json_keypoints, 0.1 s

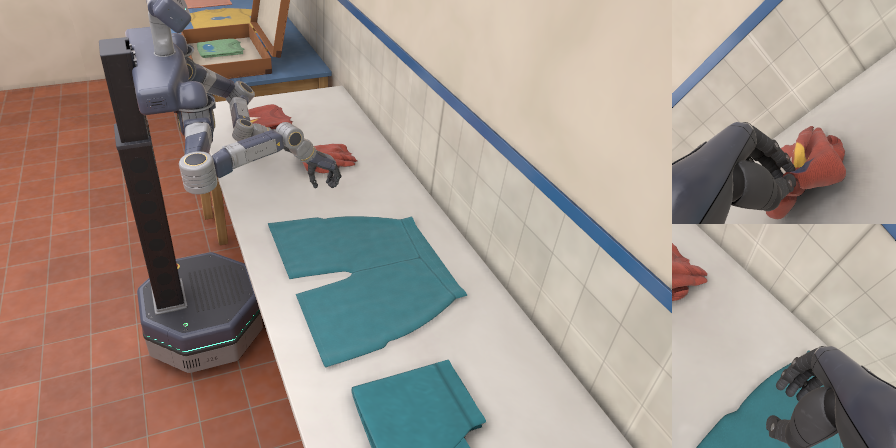R 437 -383 163, 0 0 -100, 100 10 0, 31, tips 15 24 124, 21 70 125, 4 70 125, -13 70 122, -27 72 110. L 462 -25 69, 52 0 -85, -85 0 -52, 0, tips 17 -44 123, 21 -58 126, 3 -54 126, -12 -49 122, -28 -51 109. Base. Camera -56 -1881 1226, 27 74 -62, 94 -33 1
{"right": {"points": [437.1, -383.3, 283.0, 411.3, -385.5, 163.0, 462.4, -380.4, 162.9], "thumb": [14.6, 23.7, 124.4], "index": [21.1, 69.9, 125.5], "middle": [4.0, 70.0, 125.2], "ring": [-12.7, 70.4, 121.5], "little": [-27.1, 71.8, 109.5]}, "left": {"points": [399.6, -24.5, 171.1, 453.5, -24.6, 63.5, 470.6, -24.6, 73.9], "thumb": [16.8, -44.1, 122.7], "index": [21.2, -58.2, 126.1], "middle": [3.4, -53.7, 125.5], "ring": [-12.4, -48.9, 121.6], "little": [-28.0, -51.4, 108.8]}, "base": [0.0, 0.0, 0.000]}

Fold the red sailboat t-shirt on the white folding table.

{"right": {"points": [437.0, -383.2, 283.2, 411.1, -385.4, 163.2, 462.5, -380.4, 163.2], "thumb": [14.7, 23.4, 124.4], "index": [21.1, 70.0, 125.5], "middle": [4.0, 70.1, 125.2], "ring": [-12.6, 70.1, 121.5], "little": [-27.0, 72.0, 109.5]}, "left": {"points": [382.3, -24.7, 159.3, 438.6, -24.8, 52.9, 455.7, -24.8, 63.8], "thumb": [17.7, -60.2, 115.5], "index": [20.1, -44.3, 120.9], "middle": [4.1, -48.4, 122.9], "little": [-28.0, -51.3, 108.8]}, "base": [-0.2, 0.0, 0.000]}
